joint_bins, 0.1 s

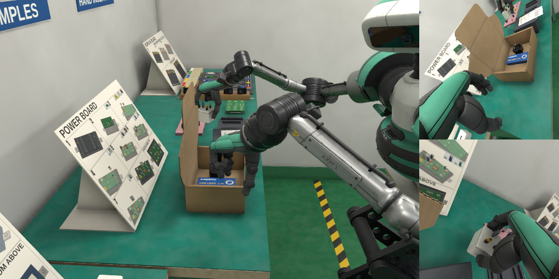R joints 64 49 -35 103 31 -92 52, 621 -316 132, 13 -6 -99, 90 -42 15, 43, tips 17 15 124, 24 74 125, 6 73 125, -10 43 56, -22 42 50. L joints 73 70 -41 115 95 -71 -10, 506 214 184, 10 -5 -99, -64 76 -11, 55, tips 15 -12 125, 24 -82 125, 6 -82 126, -10 -41 66, -21 -39 59. Torso joints 180. Base. Camera 487 858 571, 10 -90 -42, -100 -9 -3

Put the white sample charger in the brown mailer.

126 125 127 140 127 121 133 75 128 128 128 128 128 128 128 128 128 128 128 128 128 128 128 133 121 129 112 133 118 114 146 128 128 128 128 128 128 128 128 128 128 128 128 128 128 128 128 128 128 128
